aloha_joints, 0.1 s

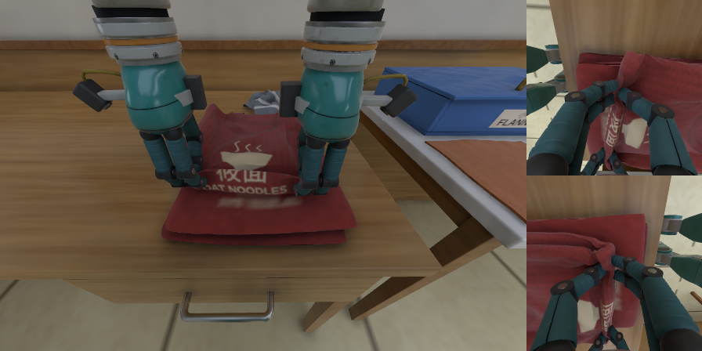R joints 87 43 -86 110 -96 76 85, 374 -63 871, -1 0 -100, -100 -2 1, 4, tips 0 -18 146, 12 3 147, -12 3 146. L joints 82 49 -81 112 -98 78 80, 387 104 873, 0 -1 -100, 100 0 0, 0, tips 0 14 145, 12 -2 146, -12 -3 148. Torso joints 487. Base. Head 0 42. Camera 192 0 1050, 74 0 -67, 0 -100 0
[1.434, 0.858, -1.419, 1.951, -1.707, 1.365, 1.401, 0.00, 0.000, 0.014, 0.145, 0.012, -0.002, 0.146, -0.012, -0.003, 0.148, 1.526, 0.746, -1.505, 1.926, -1.680, 1.321, 1.480, 0.03, 0.000, -0.018, 0.146, 0.012, 0.003, 0.147, -0.012, 0.003, 0.146, 0.487, 0.000, 0.000, 0.000, -0.001, 0.733]

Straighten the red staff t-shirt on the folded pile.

[1.430, 0.853, -1.422, 1.976, -1.717, 1.366, 1.430, 0.00, 0.000, 0.001, 0.141, 0.012, 0.006, 0.142, -0.012, 0.009, 0.142, 1.520, 0.761, -1.508, 1.954, -1.686, 1.320, 1.491, 0.00, 0.000, -0.003, 0.140, 0.012, -0.009, 0.141, -0.012, -0.006, 0.142, 0.487, 0.000, 0.000, 0.000, -0.001, 0.733]
